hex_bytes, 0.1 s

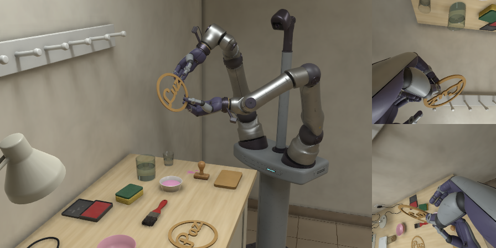R -26 325 1564, -27 43 -86, -66 57 49, 28, tips 16 29 137, 24 73 138, 6 74 137, -14 74 134. L -2 417 1505, -76 -51 -40, 65 -57 -50, 0, tips 17 -42 137, 23 -58 138, 6 -57 137, -12 -54 134. Camera 732, 0 32 95, 100 1 0

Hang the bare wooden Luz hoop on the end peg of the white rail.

8087EA8207CD8097E4BC3800800800800800800800800800800800800800800800800800800FFF800800800800800800800800800800800800
